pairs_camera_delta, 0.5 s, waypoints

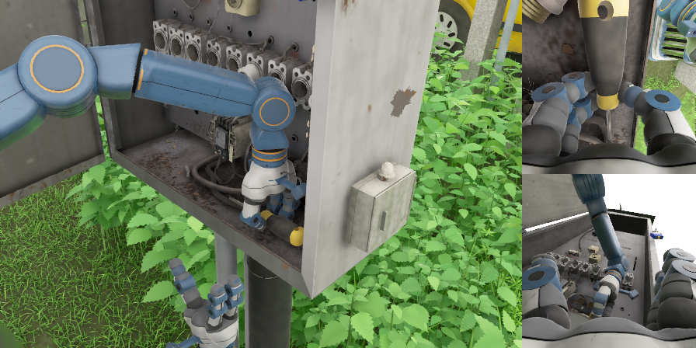R -96 169 759, -18 -95 -27, 65 9 -75, 115, tips 0 -72 116, 15 70 118, -15 71 117. L 13 77 866, -1 87 50, -72 34 -61, 19, tips 0 20 114, 15 -23 117, -15 -22 118. Camera 543, 1 -86 -50

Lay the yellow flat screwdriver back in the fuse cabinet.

R: position x=+0 y=-1 z=+0 grip=-1 thumb thumb_x=+0 thumb_y=+0 thumb_z=+0 index index_x=+0 index_y=+0 index_z=+0 middle middle_x=+1 middle_y=+0 middle_z=+0 | L: position x=+0 y=+15 z=+10 rotation rx=+0.1 ry=+0.2 rz=-0.1 grip=-15 thumb thumb_x=+0 thumb_y=-18 thumb_z=-11 index index_x=+0 index_y=+19 index_z=-11 middle middle_x=+1 middle_y=+20 middle_z=-13
